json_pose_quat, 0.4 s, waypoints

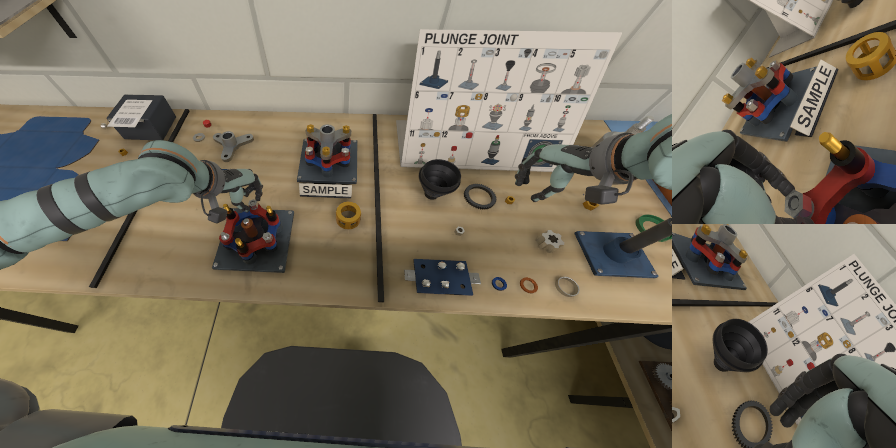R 460 -322 163, 0 0 -100, 94 34 0, 25, tips 13 21 105, 18 58 106, 4 58 105. L 467 209 71, 0 0 -100, -87 50 0, 10, tips 13 -23 104, 13 -56 105, 6 -35 59. Base. Camera 138 4 542, 52 4 -86, 6 -100 -1
{"right": {"position": [0.460, -0.322, 0.163], "rotation": [0.000, -0.575, -0.818, 0.000], "gripper": 0.025, "thumb": [0.013, 0.021, 0.105], "index": [0.018, 0.058, 0.106], "middle": [0.004, 0.058, 0.105]}, "left": {"position": [0.467, 0.209, 0.071], "rotation": [0.002, 0.501, -0.866, 0.000], "gripper": 0.010, "thumb": [0.013, -0.023, 0.104], "index": [0.013, -0.056, 0.105], "middle": [0.006, -0.035, 0.059]}, "base": [0.000, 0.000, 0.000]}

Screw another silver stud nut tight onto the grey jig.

{"right": {"gripper": 0.026, "thumb": [0.013, 0.020, 0.105]}, "left": {"position": [0.457, 0.213, 0.071], "rotation": [0.000, 0.500, -0.866, -0.002], "thumb": [0.013, -0.023, 0.105], "middle": [0.006, -0.035, 0.061]}}
